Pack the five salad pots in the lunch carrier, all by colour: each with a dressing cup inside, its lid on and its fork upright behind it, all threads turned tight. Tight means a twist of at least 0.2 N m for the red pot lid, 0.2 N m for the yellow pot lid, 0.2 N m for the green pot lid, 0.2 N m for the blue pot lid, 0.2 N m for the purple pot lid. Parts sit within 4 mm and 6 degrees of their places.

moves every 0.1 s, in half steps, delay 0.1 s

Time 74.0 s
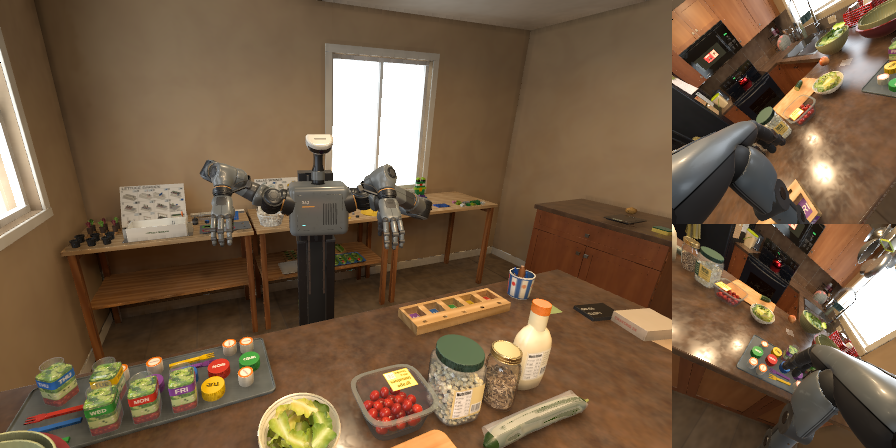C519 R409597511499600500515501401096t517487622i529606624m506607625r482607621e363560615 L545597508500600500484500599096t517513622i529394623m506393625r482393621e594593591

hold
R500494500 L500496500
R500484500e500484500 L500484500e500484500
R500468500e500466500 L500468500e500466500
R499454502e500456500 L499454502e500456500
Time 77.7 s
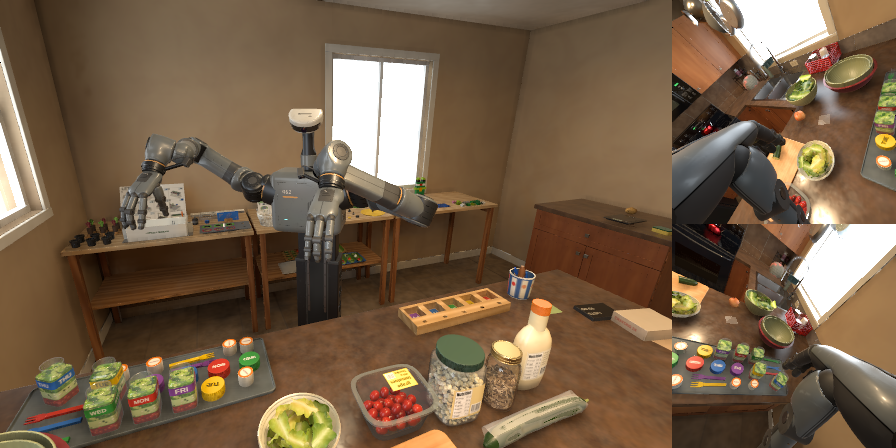C519 R366572478500600501481501402096t517487622i529606623m506607625r482607621e358534592 L493572430501600500518500598096t517513622i529394623m506393625r482393621e567567493

B500500523
R500502494 B500500529
B500500535
L504500500 B500500542
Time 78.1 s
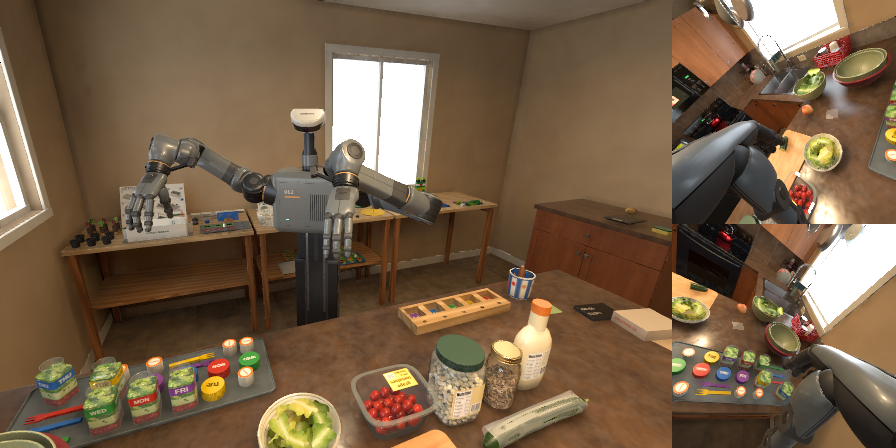C519 R376572469500600501490501401096t517487622i529606623m506607625r482607621e358534581 L506572432501600500510500600096t517513622i529394623m506393625r482393621e575567501

R504496502 B500500548
B500500554
B500500559
B500500564
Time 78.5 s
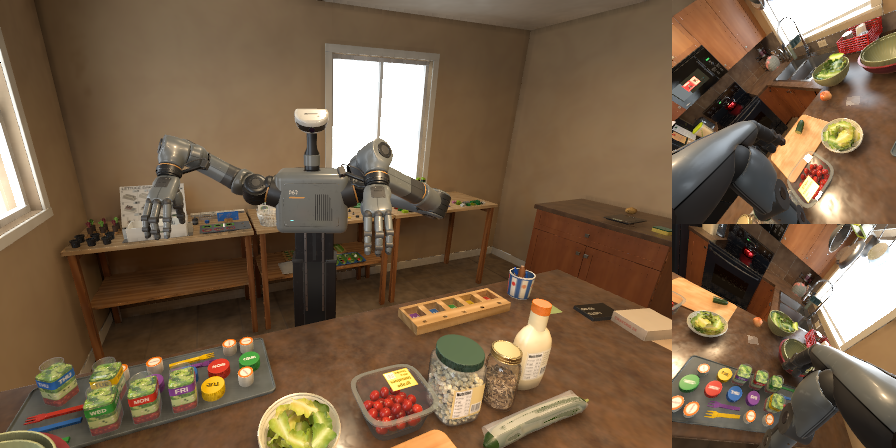C519 R396571455499600500505500400096t517487622i529606623m506607625r482607621e360534562 L530571439501600500494500600096t517513622i529394623m506393625r482393621e587567518

B500500568
R502500501 L502500501 B500500572
B500500577
L503500503 B500500580
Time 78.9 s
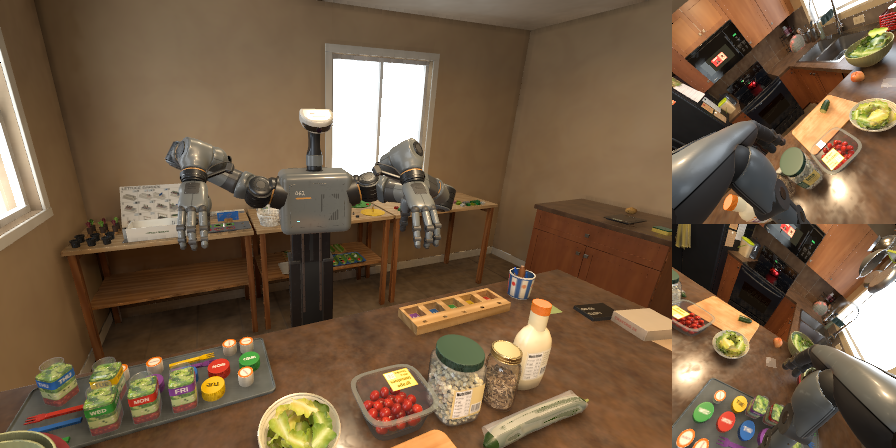C519 R421572442499600501523501403096t517487622i529606623m506607625r482607621e365534545 L556572451500600500476500597096t517513622i529394623m506393625r482393621e596567535

B500500583
R502500501 B500500584
B500500586
B500500587
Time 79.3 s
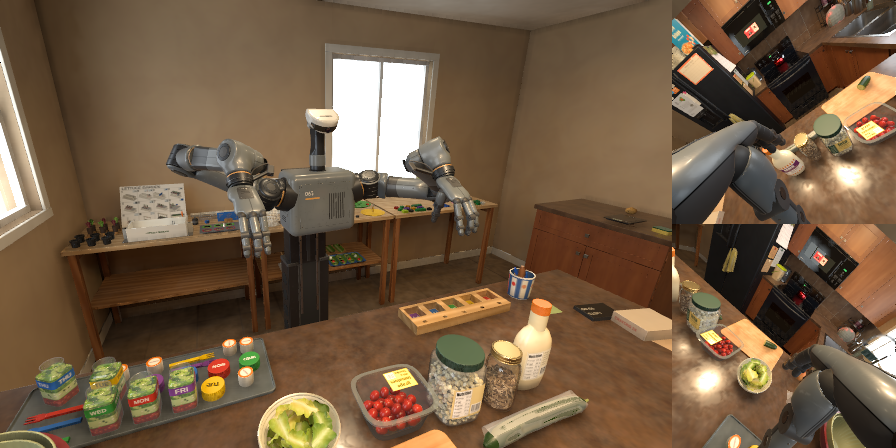C519 R458572433499600500546501411096t517487622i529606623m506607625r482607621e378534518 L587572474500600501453500588096t517513622i529394623m506393625r482393621e605567566

B500500587
B500500587
B500500586
B500500585
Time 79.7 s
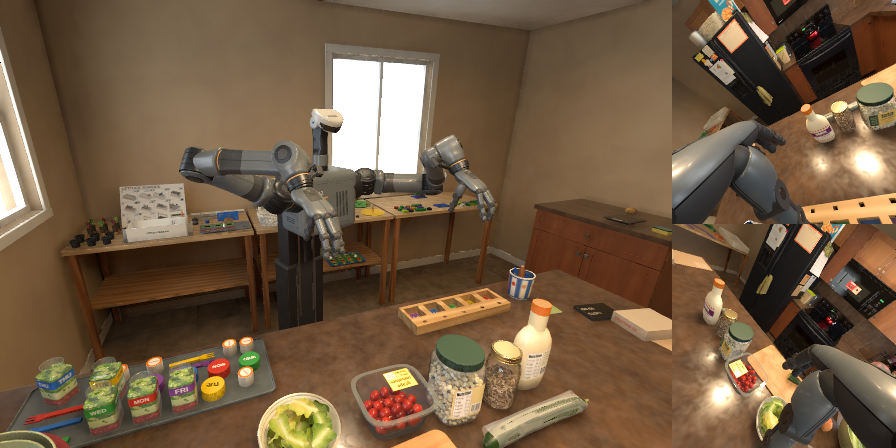C519 R502572434499600500570501428096t517487622i529606623m506607625r482607621e404534490 L614572510500600501430500571096t517513622i529394623m506393625r482393621e605567607

B500500583
B500500580
B500500576
B500500572
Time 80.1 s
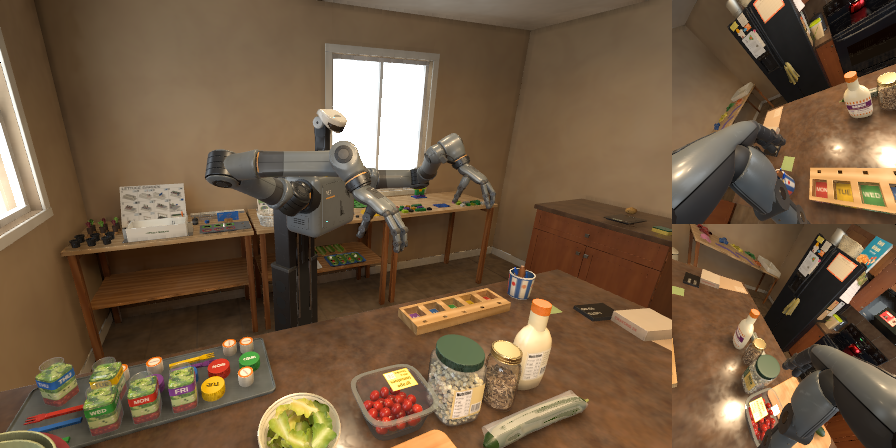C519 R538572444499600500585501447096t517487622i529606623m506607625r482607621e429534476 L629572544500600501415500553096t517513622i529394623m506393625r482393621e597567636

B500500568
B500500564
B500499559
R498498499 B500499553
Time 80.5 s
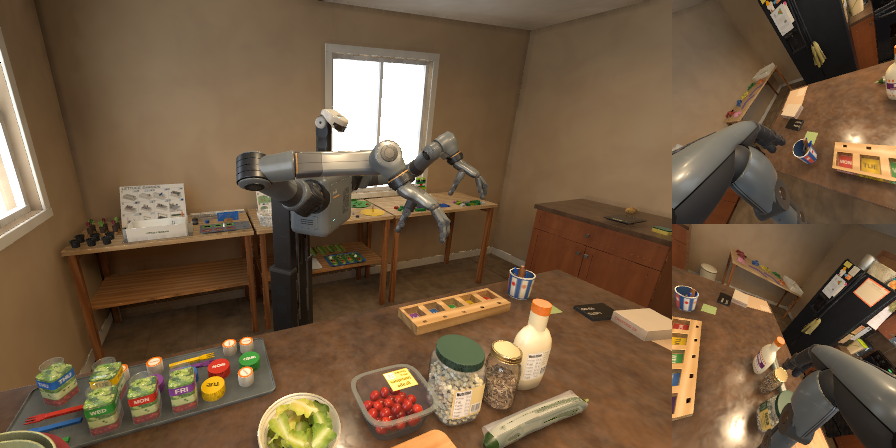C519 R561572456499600500593501462096t517487622i529606623m506607625r482607621e446534470 L633572571500600500407500537096t517513622i529394623m506393625r482393621e588567654

L499498497 B500499547
R496500498 B500499540
B500499534
B500499527
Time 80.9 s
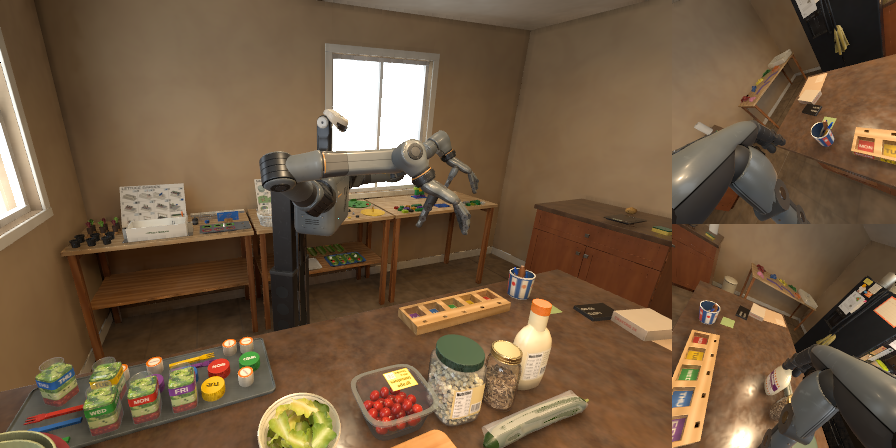C519 R578572469499600499597501475096t517487622i529606623m506607625r482607621e463534466 L634572592500600500403500524096t517513622i529394623m506393625r482393621e577567669

B500499521
R499500497 L499500497 B500499514
B501499507
hold
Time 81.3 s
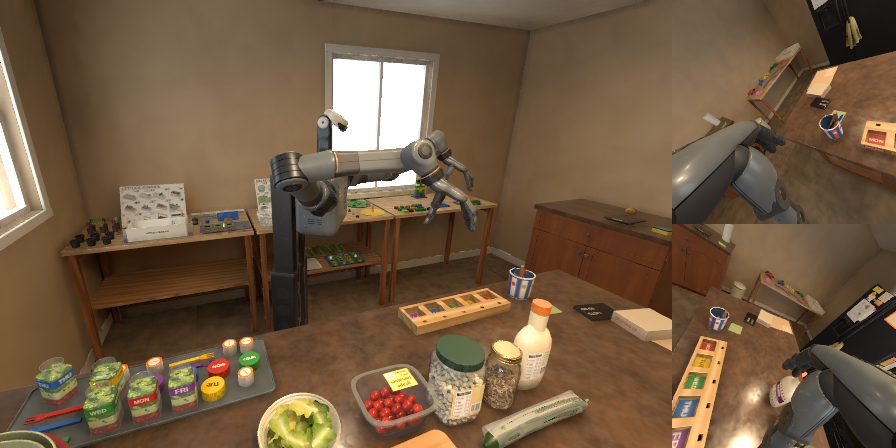C519 R584572474499600499598501481096t517487622i529606623m506607625r482607621e471534466 L633572601500600500402500519096t517513622i529394623m506393625r482393621e571567675

hold
hold
hold
hold
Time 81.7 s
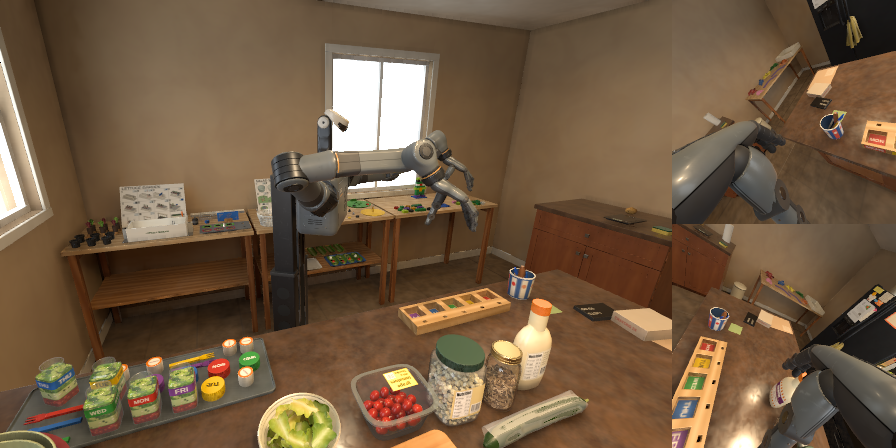C519 R584572474499600500598501481096t517487622i529606623m506607625r482607621e471534466 L633572600500600501402500519096t517513622i529394623m506393625r482393621e571567675

hold
hold
B500500500
hold
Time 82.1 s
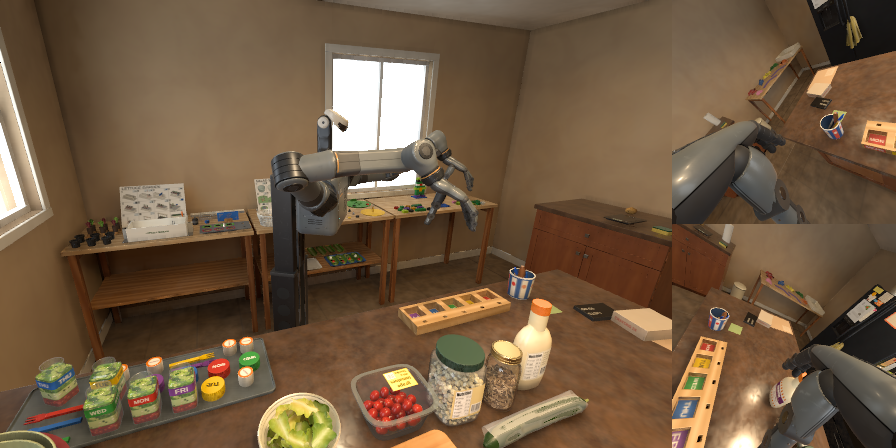C519 R584572474499600499598501481096t517487622i529606623m506607625r482607621e471534466 L633572600500600501402500519096t517513622i529394623m506393625r482393621e571567675

Rr501490501
Rr504458495
Rr505437468
Rr504448448
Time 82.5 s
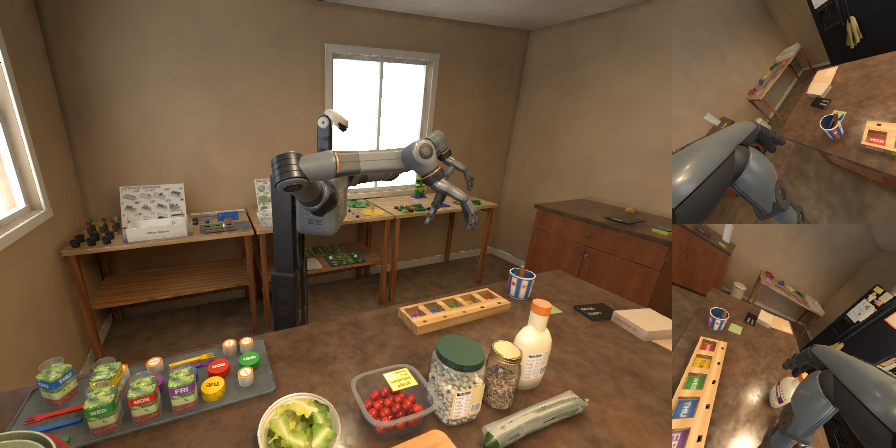C519 R584572474499600499598501481096t517487622i529606623m506607625r485579621e471534466 L633572600500600501402500519096t517513622i529394623m506393625r482393621e571567675

Rr501475453
hold
Rr500500492
hold
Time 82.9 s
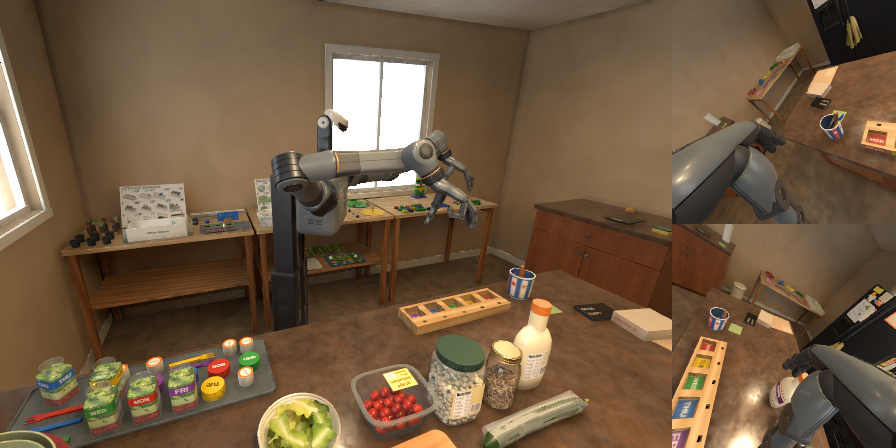C519 R584572474499600499598501481096t517487622i529606623m506607625r487540568e471534466 L633572600500600501402500519096t517513622i529394623m506393625r482393621e571567675

hold
R502500501500498500500
R506500500497496501500
R510498502495494502500
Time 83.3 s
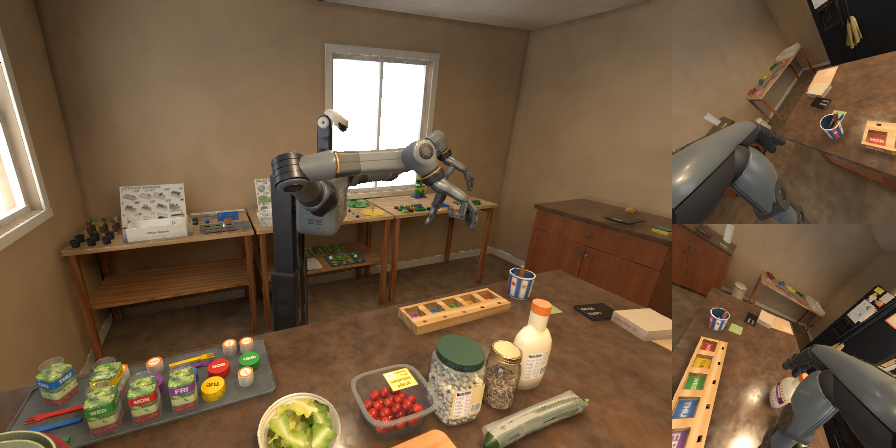C519 R584572474499600499598501482096t517487622i529606623m506607625r487540567e471534466 L633572600500600501402500519096t517513622i529394623m506393625r482393621e571567675

R514498502493492501500
R518498499493488501500
R519498497493486501500
R518496492493488501500
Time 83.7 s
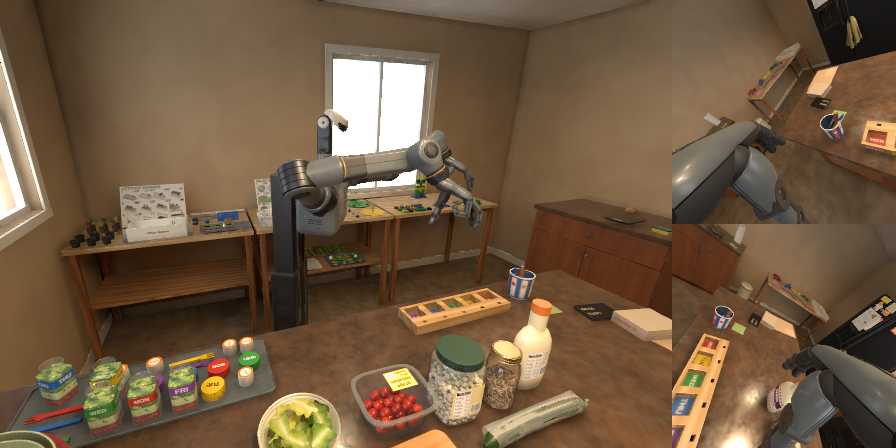C519 R588571474498600494599501490096t517487622i529606623m506607625r487540567e477540462 L633572600500600501402500519096t517513622i529394623m506393625r482393621e571567675

R517498485493488501500e530542480
R512500475496488500500e531558478
R506506459497492501500e524570478
R499508444500496500500e521574480
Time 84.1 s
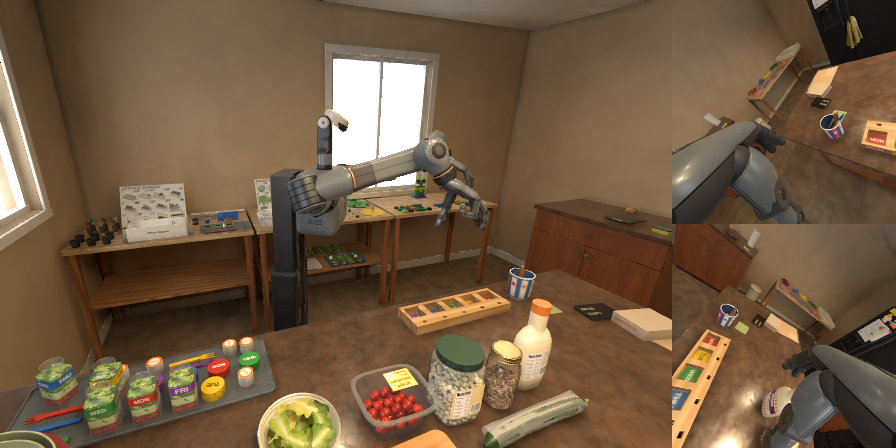C519 R591571469498599490600502498096t517487622i529606623m506607625r487540567e483551457 L634572601500600500402500519096t517513622i529394623m506393625r482393621e571567675

R487516426502500501500e509584484
R469528407506506502500e500594489
R447544387509512506500
R419562370511518509500e474598505
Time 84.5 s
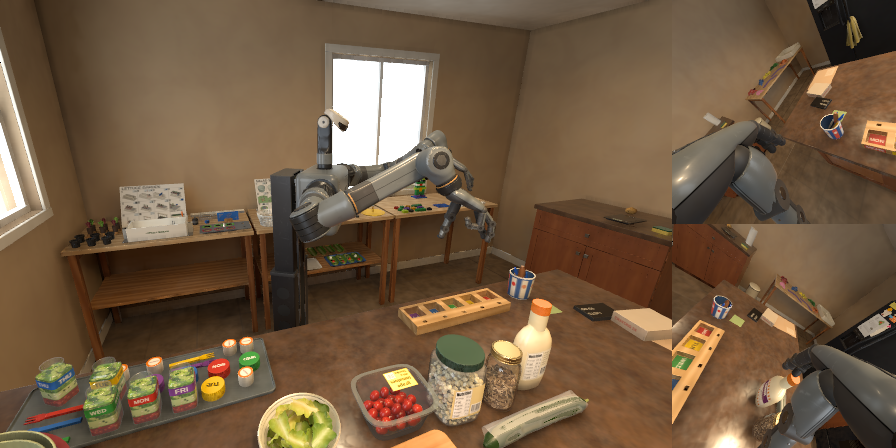C519 R587576453497600493600503496096t517487622i529606623m506607625r487540567e485565455 L634572601500600500402500519096t517513622i529394623m506393625r482393621e571567675

R387580359513524510500e464612513
R352602355518530514500e452608523
R315616360521534517500e436594534
R284618373521538517500e427580541
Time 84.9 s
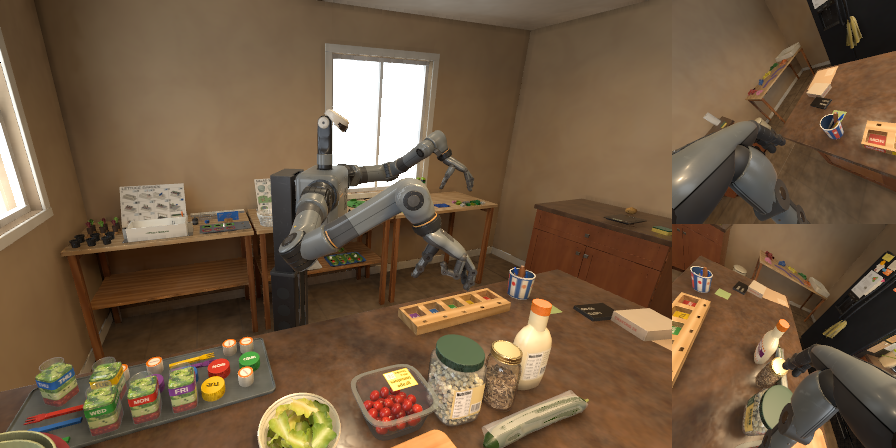C519 R555598419488599509596514475096t517487622i529606623m506607625r487540567e473592460 L634572600500600501402500519096t517513622i529394623m506393625r482393621e571567675

R271600385515544511500e425562545
R272570392506550500500e428542544
R278544399496554494500e434526540
R276528409490556492500e439516538
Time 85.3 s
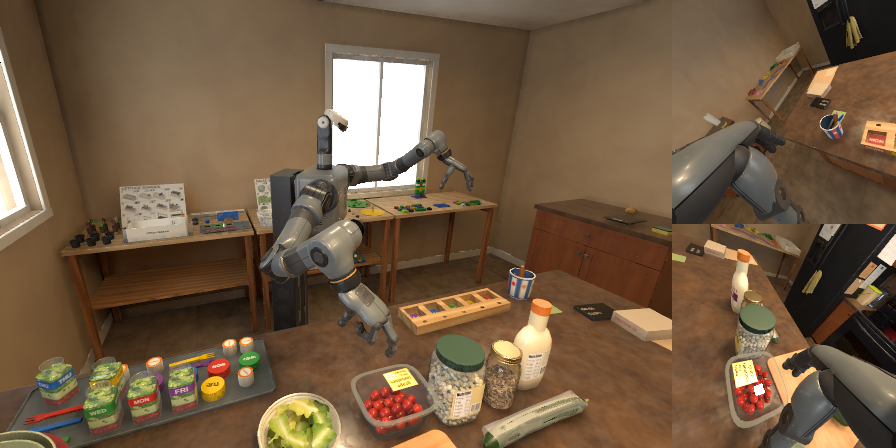C519 R512613397491597521583519448096t517487622i529606623m506607625r487540567e461602467 L633572600500600501402500519096t517513622i529394623m506393625r482393621e571567675

R270522428486556492500e444512537
R265522452486554497500e445508540
R266520476487552501500e447504539
R275518497486548503500e452502539
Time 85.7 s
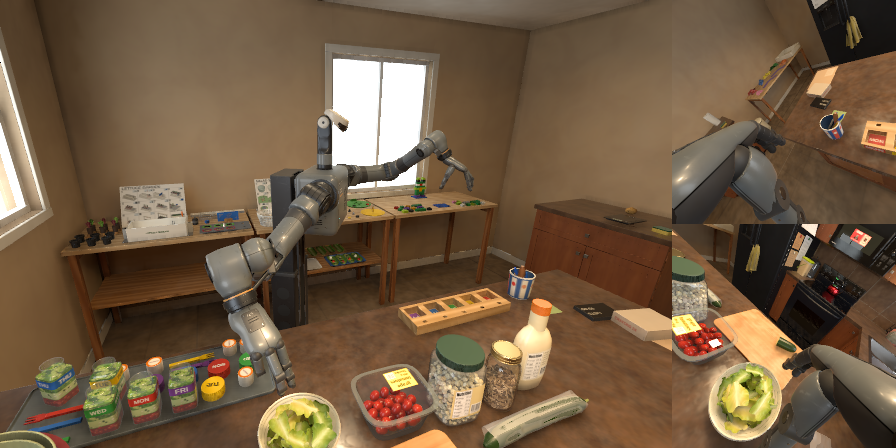C519 R463619383503599514556509418096t517487622i529606623m506607625r487540567e448605475 L633572600500600501402500519096t517513622i529394623m506393625r482393621e571567675

R286516516487546505500e454502538
R304512530491542507500e460500535
R326510539493536508500e465498533
R348508544493530506500e471496529
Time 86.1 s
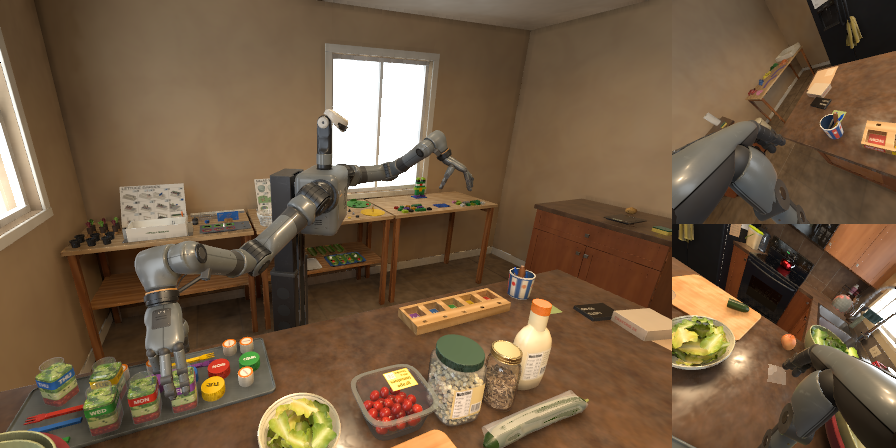C519 R417622387504600505527504404096t517487622i529606623m506607625r487540567e438605483 L633572600500600501402500519096t517513622i529394623m506393625r482393621e571567675

R374504544493526506500e477498525
R402502538496522505500e483498521
R427500531496516505500e487498516
R452502522498510504500
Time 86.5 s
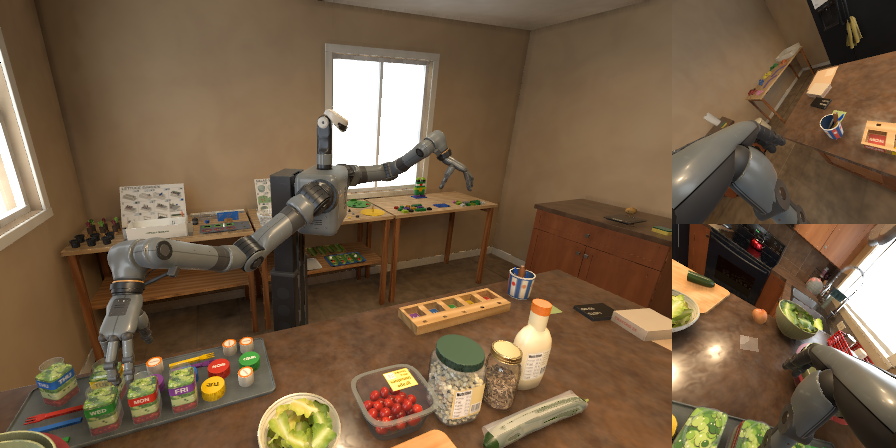C519 R389623396501600500508500400096t517487622i529606623m506607625r487540567e431604489 L633571600500600501402500519096t517513622i529394623m506393625r482393621e571567675

R476502512499506502500
hold
R501498498
hold
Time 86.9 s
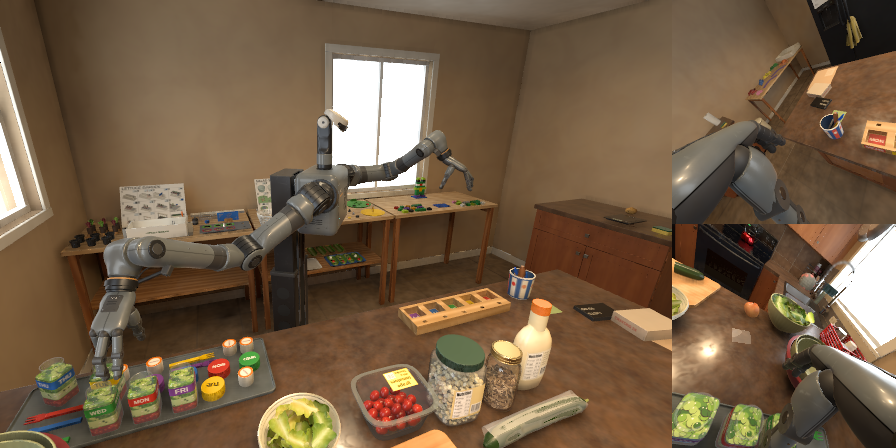C519 R386623398501600500505500400096t517487622i529606623m506607625r487540567e431603490 L633572600500600501402500519096t517513622i529394623m506393625r482393621e571567675

hold
hold
R503532499t500501500i500499500m500499500
R503564499499500502500t500506502i499494501m500493500
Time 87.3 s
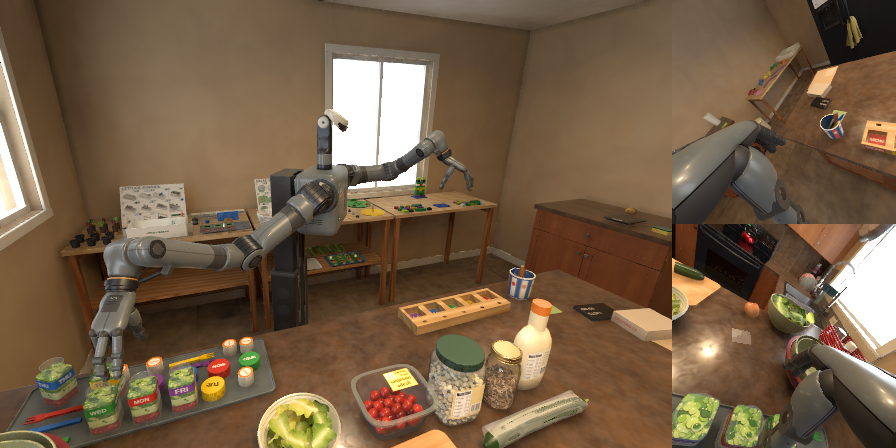C519 R386625398500600500505500400096t517487622i529606624m506607625r487540567e431604491 L633572601500600501402500519096t517513622i529394623m506393625r482393621e571567675

R502574501t500512502i499489501m500488500
R500562500t500514502i499486501m500488500
R499536502t500511500i499489500m500489500
Rt500504499i500495500m500495500
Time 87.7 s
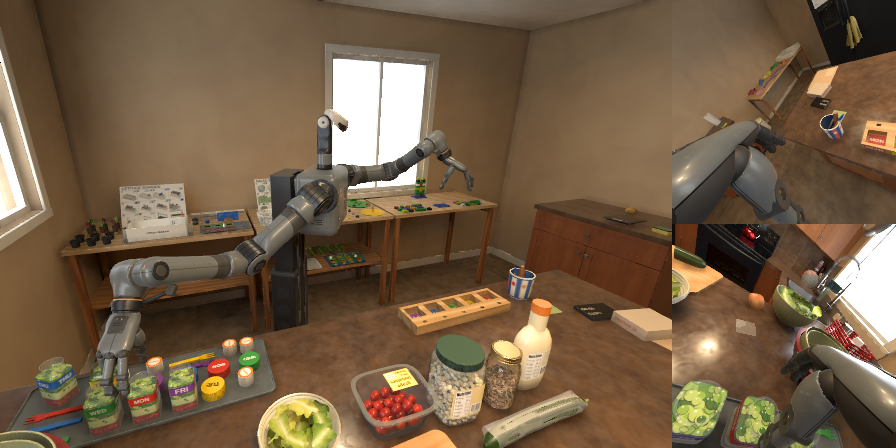C519 R386638398500600500505500400074t517501624i528591625m506593625r487540567e433609492 L633572600500600501402500519096t517513622i529394623m506393625r482393621e571567675

Rt500501499i500498500m500496500
Rt500502500i500498500m500498500
R500500500t500503500m500498500
R501506507t500506500i500495500m500495500
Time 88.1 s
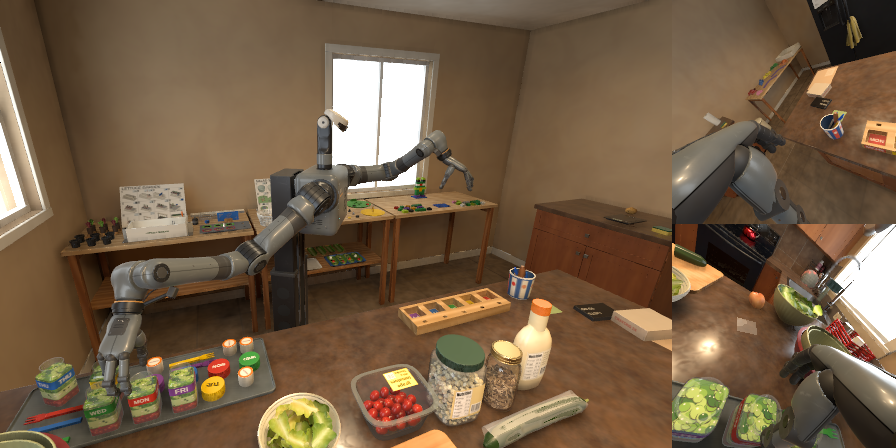C519 R386638398500600500505500400068t517504624i527588625m506590625r487540567e433609492 L633572600500600501402500519096t517513622i529394623m506393625r482393621e571567675

R505510515i500495500m500495500
R505516519503500499500t500505500m500495500
R506520517t500507500i500497500r500500499
R504526510t500517499i499492500m500492499r500500497
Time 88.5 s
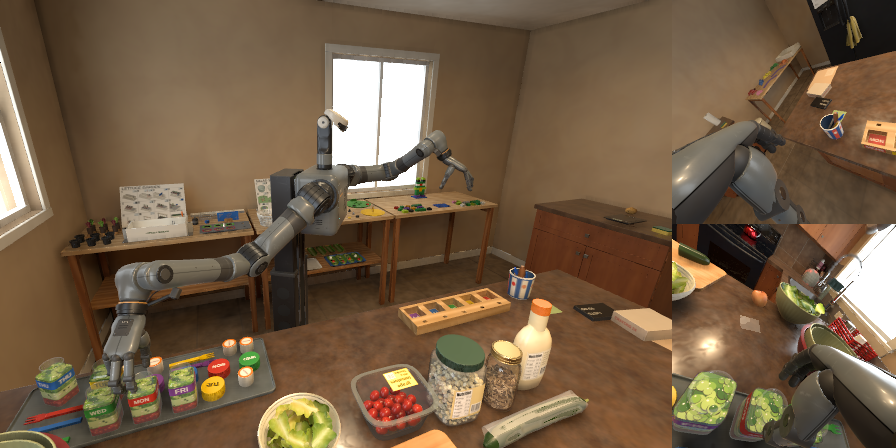C519 R387640401500600501505501400058t517509623i527583625m506584625r487540567e434611494 L633572600500600501402500519096t517513622i529394623m506393625r482393621e571567675

R501526503t500502500i500498500m500498500r500500499
R500520500t500496500i500502500m500501500r500500501
R500512500t500491500
R500506500t500495500m500502500
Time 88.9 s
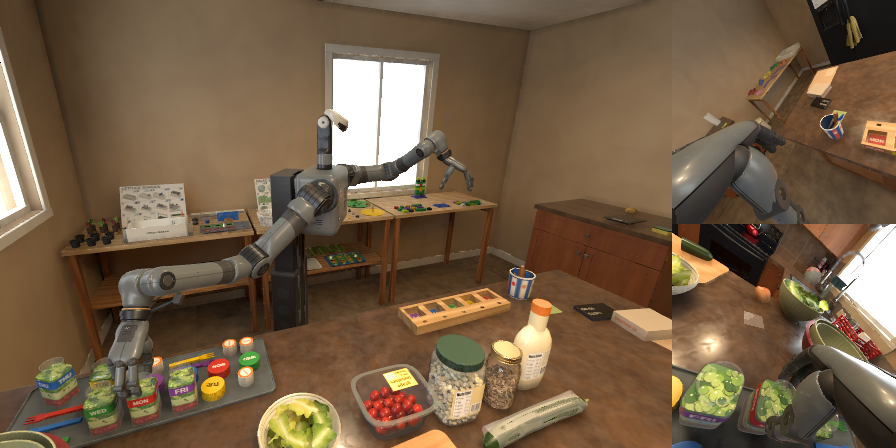C519 R387645402500600501505501400052t517513623i527582625m506582624r487540566e435613496 L633572600500600501402500519096t517513622i529394623m506393625r482393621e571567675

hold
hold
hold
R499500497t500506500i500495500m500495500
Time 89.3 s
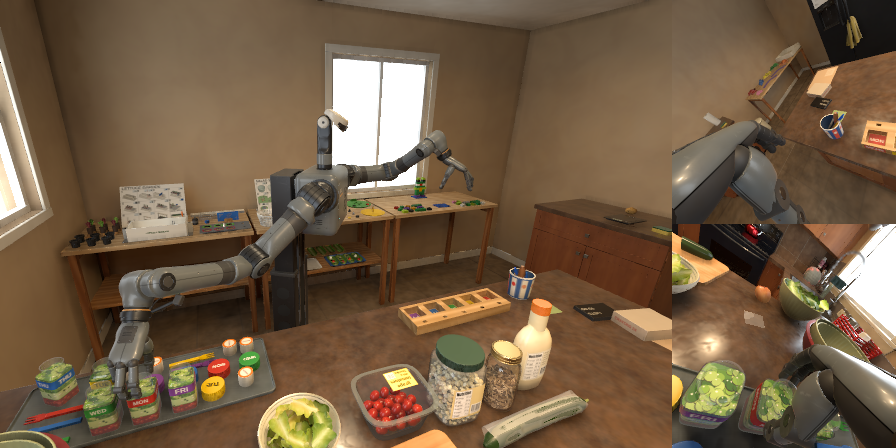C519 R387645402500600501505501400057t517510623i527583625m506583624r487540567e435613496 L633572600500600501402500519096t517513622i529394623m506393625r482393621e571567675

R498502495
R498500495t500506500i500495500m500495500
Rt500504500i500495500m500495500
Rt500499500i500495500m500495500
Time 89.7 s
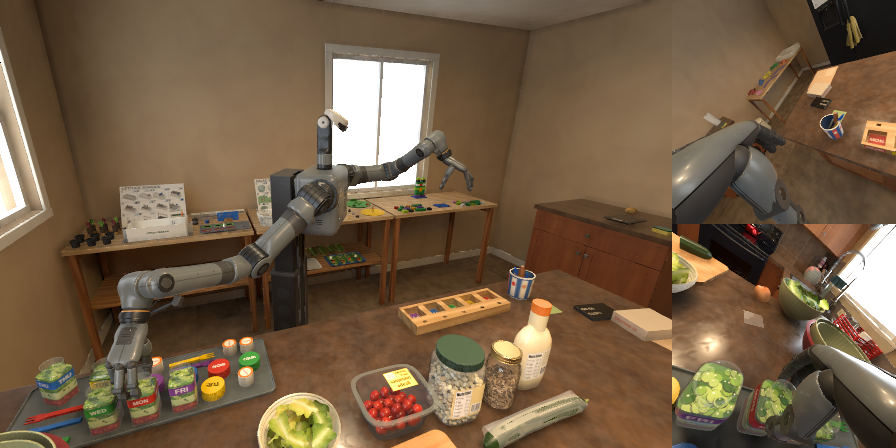C519 R387646401500600501505501400046t517515623i526578625m506578624r487540567e435613495 L633572600500600501402500519096t517513622i529394623m506393625r482393621e571567675

Ri500499500m500495500
R500500500m500495500
Rt500502500i500499500m500500499
Rt500509499i500496499m500498499r500500499
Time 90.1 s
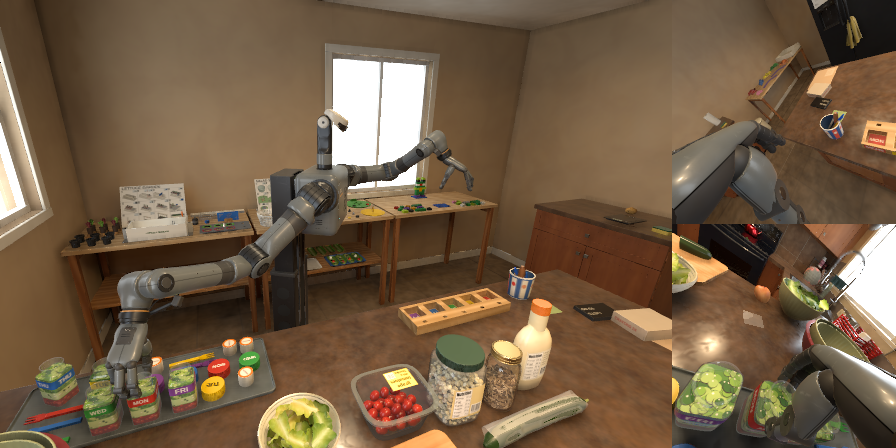C519 R387646401500600501505501400045t517514624i526576625m506573625r487540567e435613495 L633572600500600501402500519096t517513622i529394623m506393625r482393621e571567675

R502494501t501515498i499493499m500496498r500500497
R502470501t501517498i499492499m500493499
R504438502500498500500t501515498i499492499r500500497
R514402503500494500500t501515497i499490498m500491498r500500497e490482492
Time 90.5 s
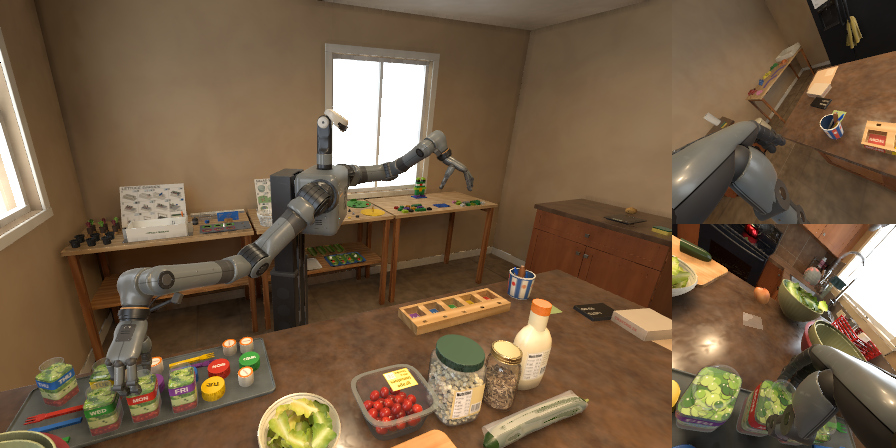C519 R387642401500600501505501400041t517517623i526575625m506574624r487540564e434612495 L633572600500600501402500519096t517513622i529394623m506393625r482393621e571567675

R527378507500488500500t501515498r500500497
R541380510500486500500r500500497
R556398512500486500500i499491499r500500497
R579430517500486500500
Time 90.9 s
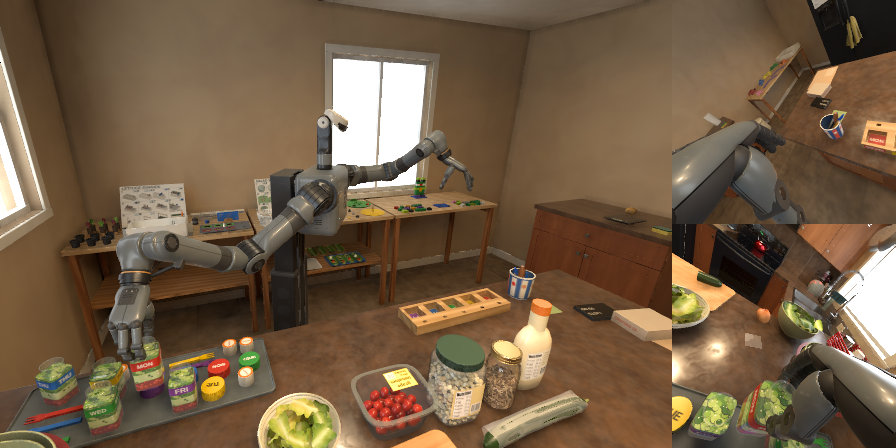C519 R396616403499600501514501401041t516516624i526574624m506573624r487540560e432608493 L633572600500600501402500519096t517513622i529394623m506393625r482393621e571567675

R606456522501484498500t502517497m500493498r500501497
R624474525501484498500
R634478527501482498500
R636480527501482498500r500501499e509526525
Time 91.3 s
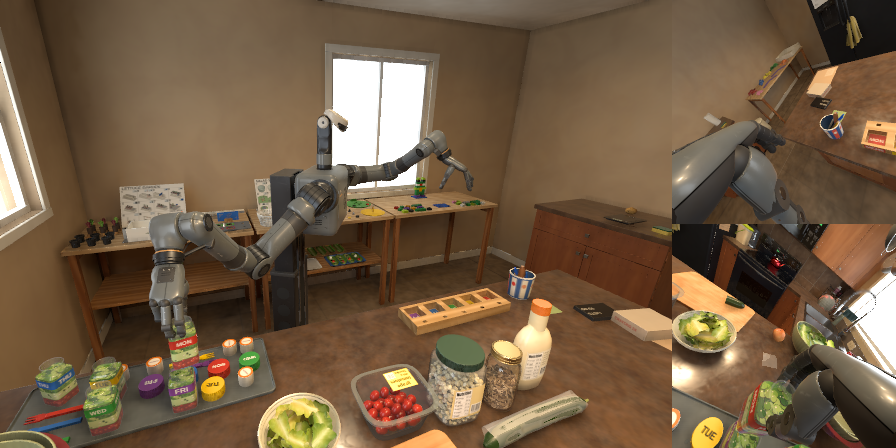C519 R417610407499600500524500403041t517516624i526574625m506573624r487541557e435614495 L633572600500600501402500519096t517513622i529394623m506393625r482393621e571567675

R633480528501482498500e476502544
R632482530501482498500e472494538
R634482531502480496500e476488522
R636482527502480496500e488490504
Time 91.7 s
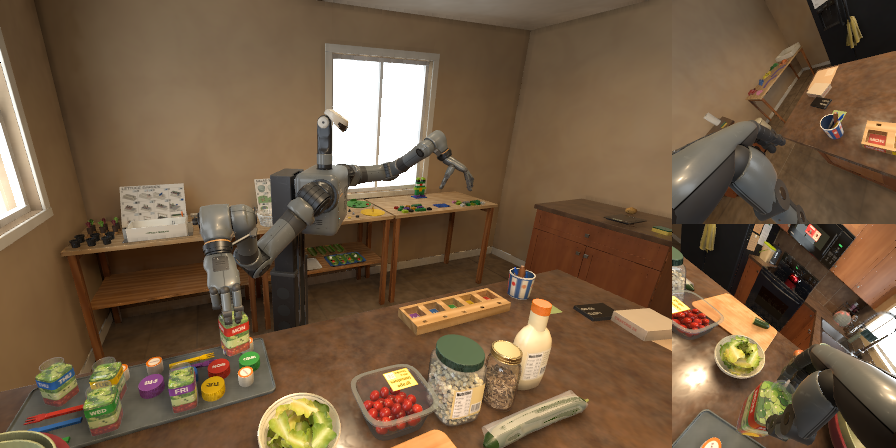C519 R445606414499600500536500407041t517516624i526574625m506573624r487542557e434616502 L633572601500600501402500519096t517513622i529394623m506393625r482393621e571567675

R636482525501480498500e484480496
R638482526501478498500e492482484
R635482529501476498500
R633480528501476498500
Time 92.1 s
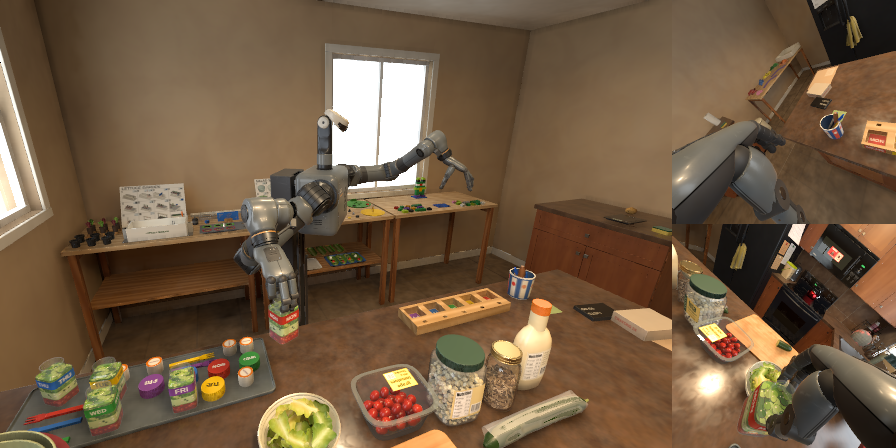C519 R478602421499600500552501415041t517516624i526574625m506573624r487542557e432613499 L633572600500600501402500519096t517513622i529394623m506393625r482393621e571567675

R633478528501478498500
R633480528501478498500
R633480528501476498500
R632482532501476498500
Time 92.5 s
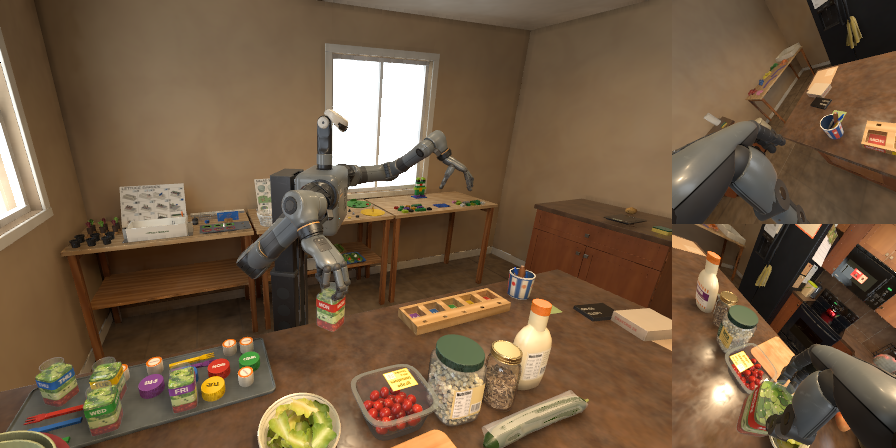C519 R506598428499600501566501425041t517516624i526574625m506573624r487542557e438610487 L633572600500600501402500519096t517513622i529394623m506393625r482393621e571567675

R629486540501476498500
R626498547499476497500
R623510554498476499500
R619518564500476500500e536478461
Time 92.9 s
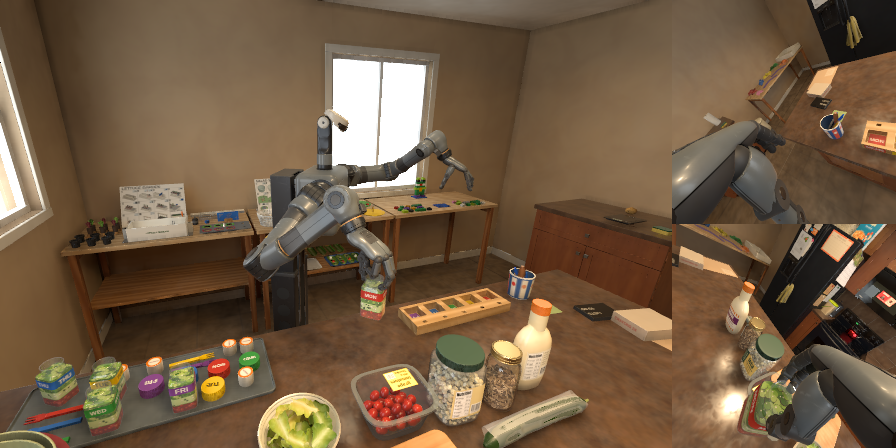C519 R530597436499600501577501436041t517516624i526574625m506573624r487542557e445606478 L633572600500600501402500519096t517513622i529394623m506393625r482393621e571567675

R614522570501476498500e537478463
R612526576501476498500e540478465
R608526581501476498500e551482465
R607526582501478498500e564486466
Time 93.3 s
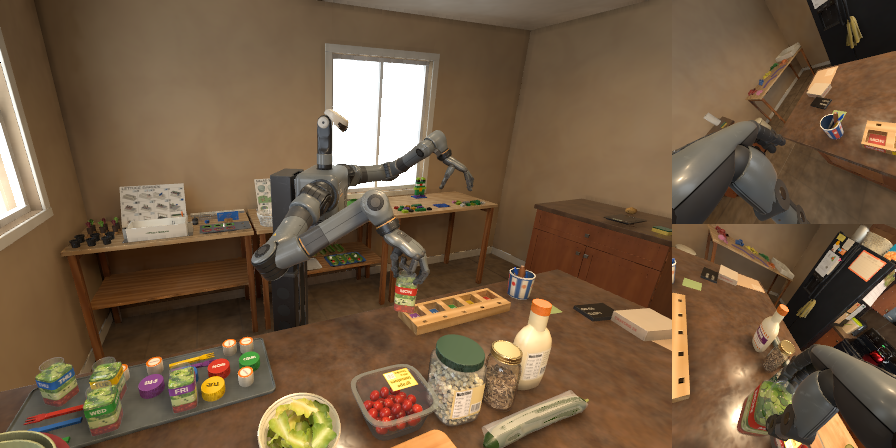C519 R554603452498600501587502450041t517516624i526574625m506573624r487542557e454601469 L633571600500600501402500519096t517513622i529394623m506393625r482393621e571567675

R609526583502478496500
R609524581500478496500
R607526582499478497500
R607526582501480498500
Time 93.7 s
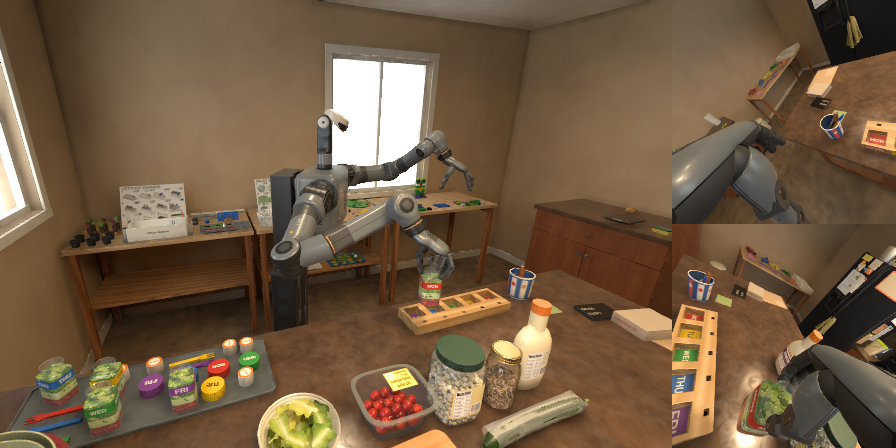C519 R576609470499600501594501465041t517516624i526574625m506573624r487542557e469595462 L634572600500600501402500519096t517513622i529394623m506393625r482393621e571567675

R609524583501480498500e606486485
R609524581502480496500e614510501
R610524584502480496500e619526516
R610524586502482496500
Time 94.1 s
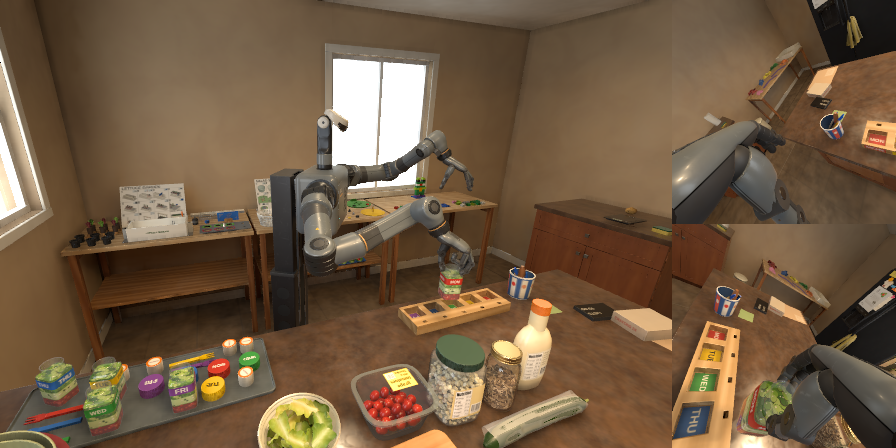C519 R599615487498600501598502479041t517516624i526574625m506573624r487542557e492591459 L633572600500600501402500519096t517513622i529394623m506393625r482393621e571567675

R610524586501482498500
R608526585501482498500
R607524587502482496500
R607524587502484496500
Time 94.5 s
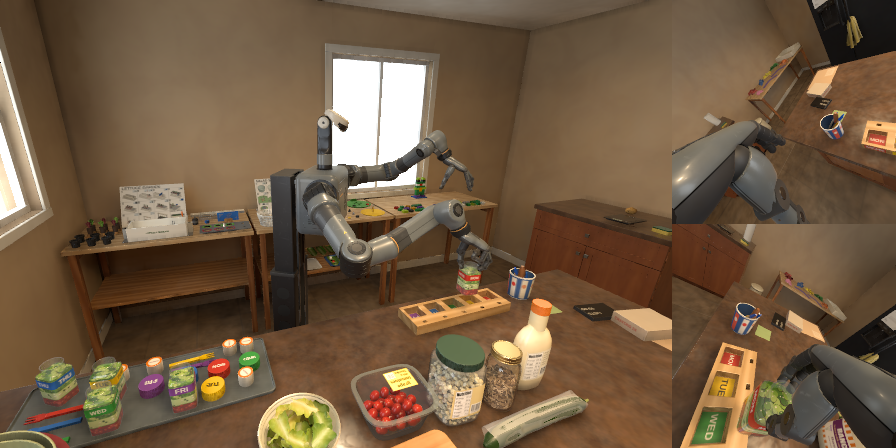C519 R621621505498600501600502491041t517516624i526574625m506573624r487542557e517597467 L634572600500600501402500519096t517513622i529394623m506393625r482393621e571567675

R608524585501484498500
R604528584501484498500
R599528579499486497500
R578532564499488497500
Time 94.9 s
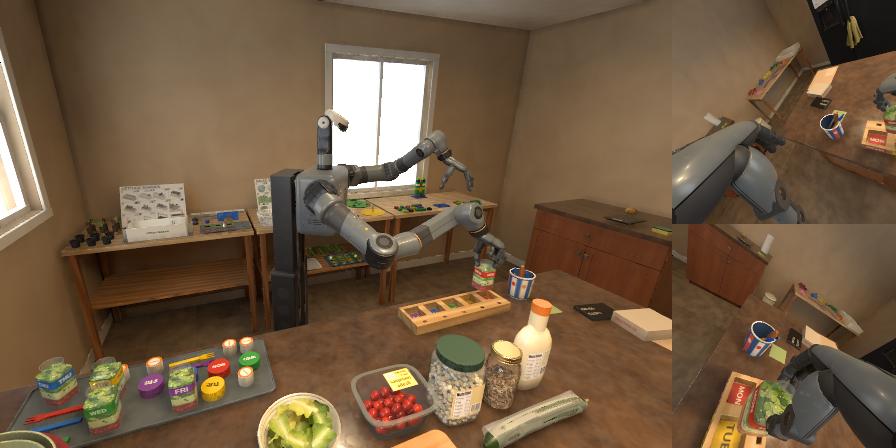C519 R646628524498600501600502504041t517516624i526574625m506573624r487542557e541597487 L634572600500600501402500519096t517513622i529394623m506393625r482393621e571567675

R551532545502492496500
R523522522502496496500
hold
hold
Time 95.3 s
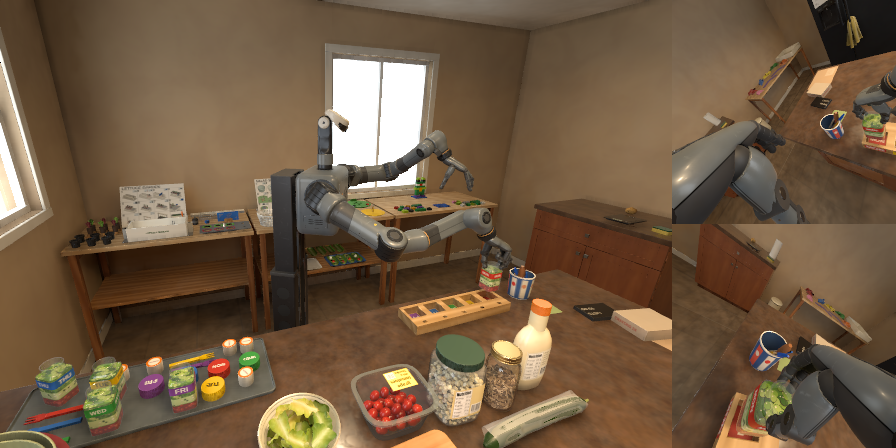C519 R653632530499600501600501507041t517516624i526574625m506573624r487542557e546597494 L634572601500600501402500519096t517513622i529394623m506393625r482393621e571567675

hold
R500524500
R498548499503502499500
R498550499
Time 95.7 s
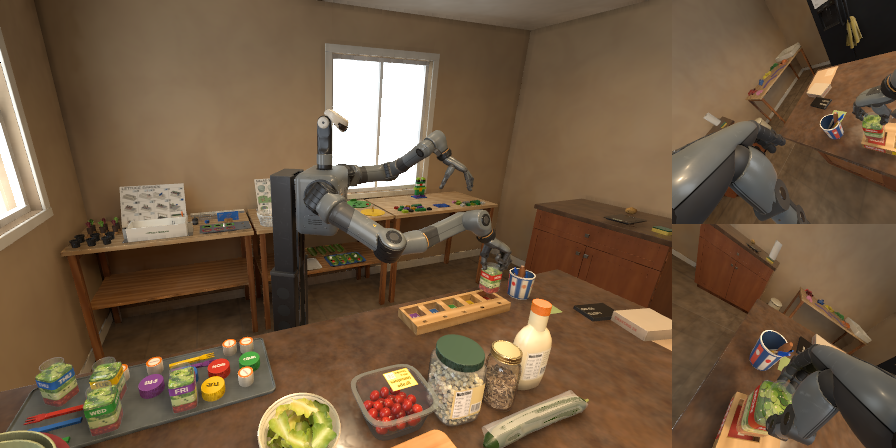C519 R652636530499600501600501507041t517516624i526574625m506573624r487542557e546598494 L633572600500600501402500519096t517513622i529394623m506393625r482393621e571567675

R498536499
R497528501500502500500
R497526501
R500522500500500500500
